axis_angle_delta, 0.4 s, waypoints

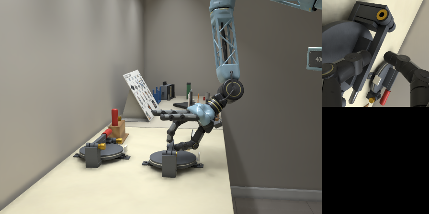R 632 -228 996, 79 2 -61, 61 10 79, 21, tips 0 -19 173, 30 125 157, 0 25 178, -30 126 156. Camera 1141 933 1345, -36 -92 -17, -93 36 0

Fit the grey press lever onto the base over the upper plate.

position: -1.4 0.6 2.4; rotation: -0.04 0.76 0.65 1.9; gripper: 3.9; thumb: 0.0 -1.5 0.5; index: 0.0 0.0 0.0; middle: 0.0 -0.1 0.0; ring: 0.0 -0.1 0.0
